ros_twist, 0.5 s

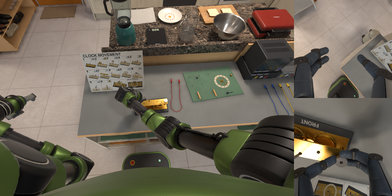R 498 42 70, 0 2 -100, -40 92 1, 10, tips 0 -21 128, 12 2 127, -12 11 131. L 389 537 395, 39 38 -84, 70 -71 0, 67, tips 0 43 145, 12 -41 147, -12 -41 147. Base. Camera 97 0 983, 44 -3 -90, -7 -100 0

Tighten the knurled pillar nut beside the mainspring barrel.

right_twist: {linear: {x: 0.006, y: 0.010, z: -0.001}, angular: {x: 0.04, y: -0.01, z: -0.80}}
right_gripper: {position: 0.000}
right_thumb: {thumb_x: 0.000, thumb_y: -0.003, thumb_z: 0.004}
right_index: {index_x: 0.000, index_y: 0.003, index_z: 0.003}
right_middle: {middle_x: 0.000, middle_y: -0.002, middle_z: -0.003}
left_twist: {linear: {x: 0.001, y: 0.000, z: 0.000}, angular: {x: 0.00, y: 0.00, z: 0.00}}
left_gripper: {position: 0.066}
left_thumb: {thumb_x: 0.000, thumb_y: 0.000, thumb_z: 0.000}
left_index: {index_x: 0.000, index_y: 0.000, index_z: 0.000}
left_middle: {middle_x: 0.000, middle_y: 0.000, middle_z: 0.000}
cmd_vel: {linear: {x: 0.000, y: 0.000}, angular: {z: 0.000}}
